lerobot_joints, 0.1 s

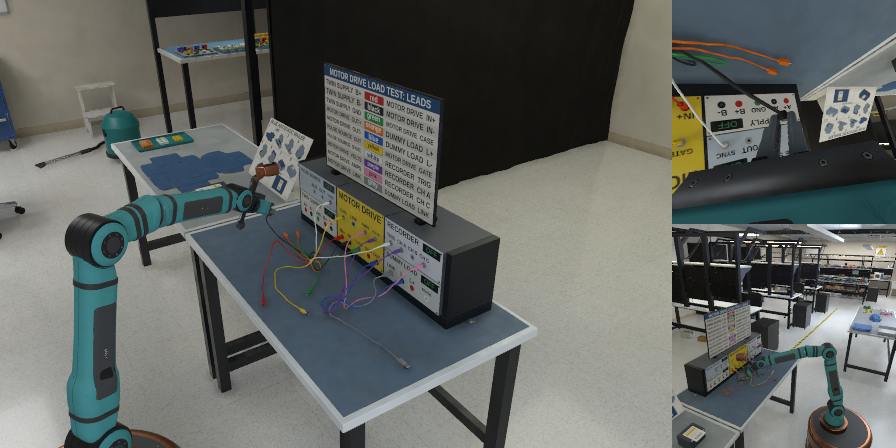R joints -21 9 96 4 20 -5, 869 311 166, 75 31 -58, -38 92 0, 11. Camera -125 -1305 1070, 56 69 -46, 77 -64 -2
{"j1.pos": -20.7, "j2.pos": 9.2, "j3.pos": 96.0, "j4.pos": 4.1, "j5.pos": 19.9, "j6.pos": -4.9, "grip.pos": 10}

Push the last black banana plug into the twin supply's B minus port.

{"j1.pos": -23.3, "j2.pos": 9.1, "j3.pos": 96.0, "j4.pos": -28.0, "j5.pos": 22.5, "j6.pos": 33.4, "grip.pos": 0}
